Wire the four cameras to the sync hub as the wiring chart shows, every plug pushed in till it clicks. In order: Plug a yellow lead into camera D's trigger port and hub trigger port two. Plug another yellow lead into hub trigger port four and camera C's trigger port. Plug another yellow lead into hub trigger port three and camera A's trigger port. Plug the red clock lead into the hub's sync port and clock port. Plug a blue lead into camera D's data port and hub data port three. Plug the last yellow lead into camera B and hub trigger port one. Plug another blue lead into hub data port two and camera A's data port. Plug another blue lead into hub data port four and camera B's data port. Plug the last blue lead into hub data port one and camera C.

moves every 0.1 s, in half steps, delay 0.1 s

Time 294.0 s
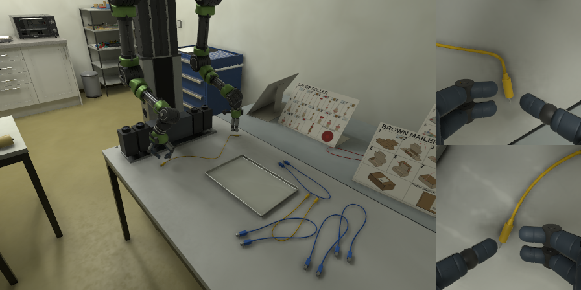C531 R434686515511599492599489494021t500480630i512519631m488519630e390599577 L532686595504599487524511596022t500520630i512481630m488481630e475597648

R511442471494510491500 L516446477495500497500
R519426452494514488500 L528428461493498495500
R532414427492520487500 L544414438492498494500
R541408407489522485500 L557408420490498493500
R547412391487524484500 L567412405489498492500
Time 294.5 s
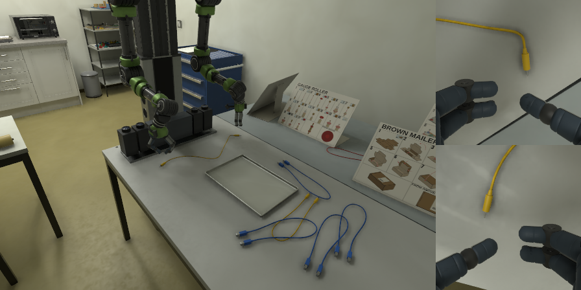C531 R439671505517598486597481485021t500480630i512519631m488519630e391599576 L538672587507598483524515596022t500520630i512481630m488481630e476598647

R552418382487524484500 L573418397486496492500
R552428378487526484500 L574426393486496492500
R553432376486526485500 L576430392489496492500
R552436378483524486500 L575434394489498492500
R552438382485522487500 L572438399489498492500
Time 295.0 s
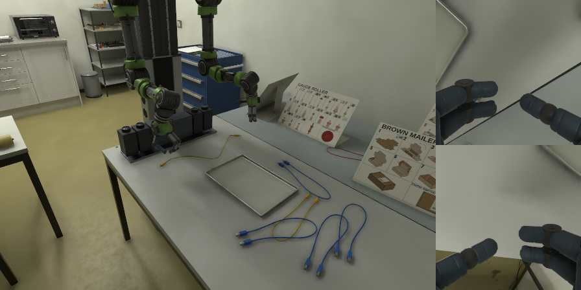C531 R451654478525593473589467469021t500480630i512519631m488519630e402599561 L554655563514596474522522595022t500520630i512481630m488481630e488599631

R545446395485520487500 L562444409489498492500
R539452407487520491500 L556450422490498493500
R532460424489516492500 L546458435492498494500
R526466440490512493500 L537468448493498495500
R515478464493508495500 L522480469
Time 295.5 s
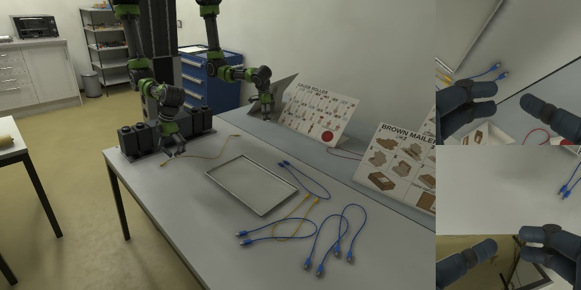C531 R460644456527587460581457460021t500480630i512519631m488519630e412595545 L568643545519593468522528593022t500520630i512481630m488481630e500597616

R506490485
L501496498
hold
L499498502
hold
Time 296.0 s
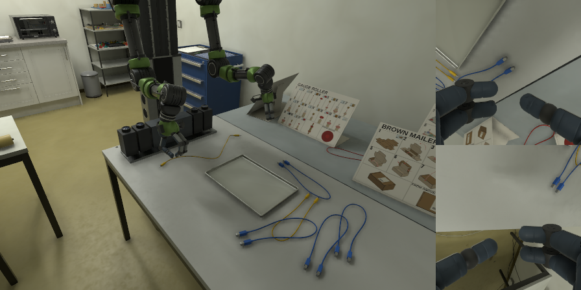C531 R462642453527586457579455459021t500480630i512519631m488519630e414594542 L570642542520592467522529593022t500520630i512481630m488481630e503595612

hold
B497500501
R499498502 B489500502
B476500504
B463500507
B453500509
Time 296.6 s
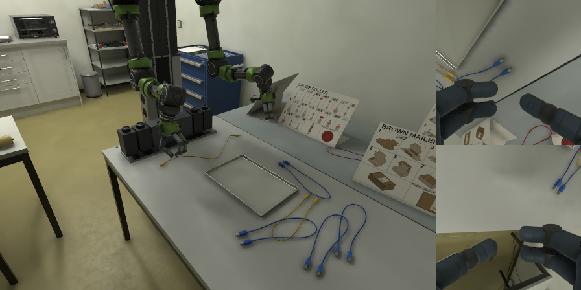C531 R461643456527587458580455460021t500480630i512519631m488519630e412594546 L568642545520592467521528593022t500520630i512481630m488481630e500596617

B445500510
B439500511
B435500513
B435500513
B437500512
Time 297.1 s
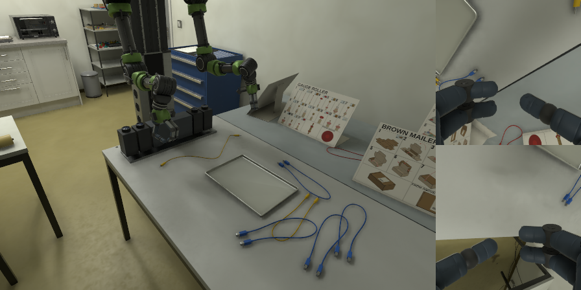C531 R449642482529586459581455463021t500480630i512519631m488519630e397594570 L553642576521592468518529594022t500520630i512481630m488481630e483596644

B442499511
B448499510
B457500508
B469501506
B482500504
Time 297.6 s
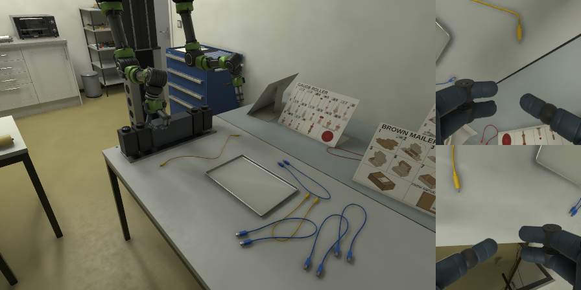C531 R436641507531586460583455466021t500480630i512519631m488519630e382593592 L537641605523592468514529595022t500520630i512481630m488481630e464595669

hold
hold
hold
hold
hold
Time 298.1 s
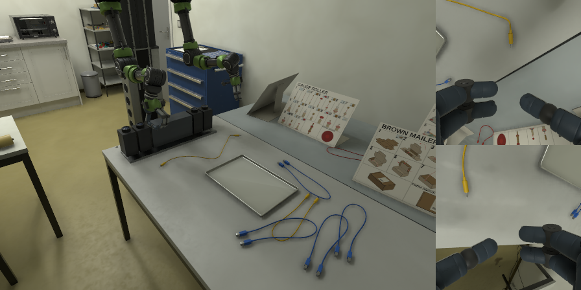C531 R435642510531586460583455467021t500480630i512519631m488519630e380593595 L535642608523592469513529595022t500520630i512481630m488481630e462595673

hold
hold
hold
hold
R500502500 L500502500
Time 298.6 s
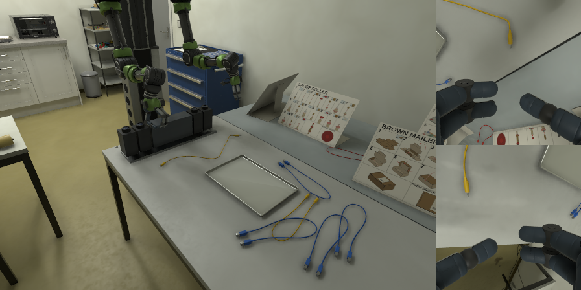C531 R435642511531586460583455467021t500480630i512519631m488519630e379594595 L534642609523592469513529595022t500520630i512481630m488481630e461595673

R497510503e501510498 L497510503e501510498
R497524503e501526498 L496524505e501526498
R497540503e501542498 L497542503e501542498
R499556502e501550498 L499556502e501550498
R500562500e501552498 L500562500e501552498
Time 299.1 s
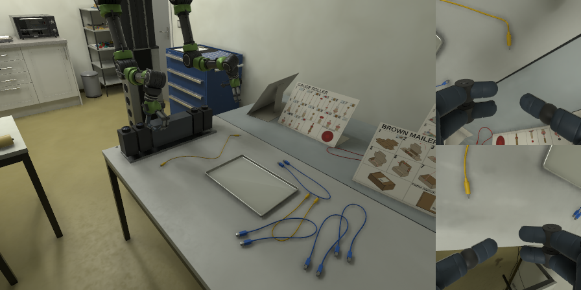C531 R435646511531586460583455467021t500480630i512519631m488519630e379597595 L534646609523592469513529595022t500520630i512481630m488481630e461599673

R500560500e501552498 L500558500e501552498
R499550502e501552498 L499550502e501552498
R499550502e501552498 L499550502e501552498
R497550503e501552498 L499550502e501552498
R499550502e503550497 L499550502e503552497
